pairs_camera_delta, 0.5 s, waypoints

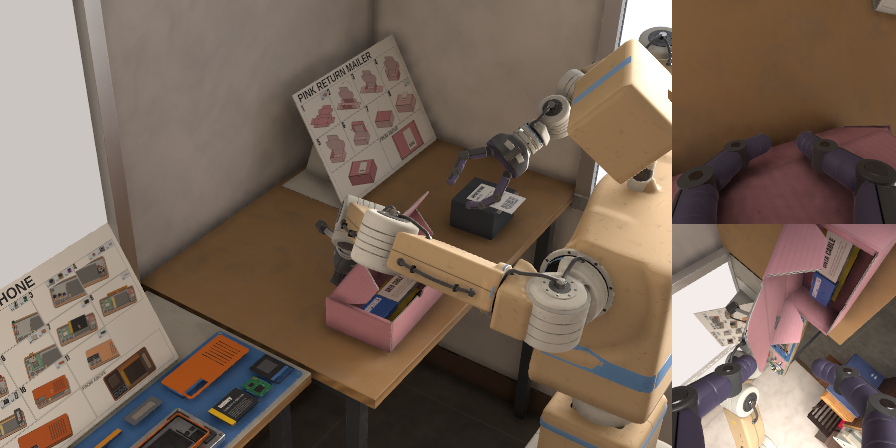R 251 -65 1985, -78 62 0, 62 78 6, 44, tips 0 -30 146, 0 30 146. L 28 96 2082, -1 36 93, 62 -73 29, 20, tips 0 18 146, 0 -18 146. Base. Camera 2135, 0 -82 -57

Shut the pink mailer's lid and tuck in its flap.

R: position x=-1 y=+0 z=-2 rotation rx=+0.0 ry=+0.0 rz=+0.0 grip=-1 thumb thumb_x=+0 thumb_y=+0 thumb_z=+0 index index_x=+0 index_y=+0 index_z=+0 | L: position x=-3 y=-1 z=-2 rotation rx=+0.1 ry=+0.0 rz=+0.0 index index_x=+0 index_y=-1 index_z=+0 | base forward=+0 left=+0 turn_left=+0.0
